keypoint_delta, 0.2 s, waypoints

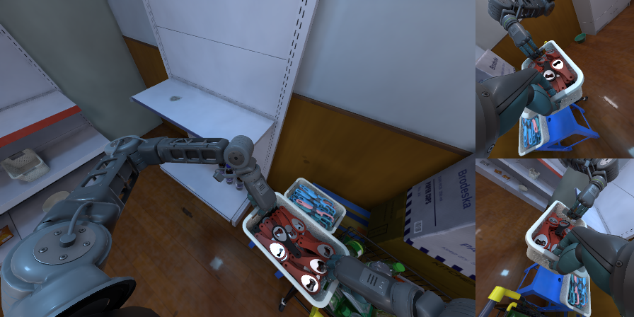R 253 520 2, 0 100 0, -70 0 71, 0, tips 15 41 124, 21 53 126, 4 51 124, -12 56 121. L 66 522 194, 0 100 1, -70 -1 72, 0, tips 15 -43 123, 22 -53 124, 2 -48 125, -13 -56 120. Base. Head 46 52. Camera 1480, 0 79 61, 100 0 0

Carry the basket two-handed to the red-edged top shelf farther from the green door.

R499497501500501500500501500t506536479i497472485m500495498r501494498 L499497501498501503504501497t505466480i497521489m503510495r501505498 B499507507 E500500
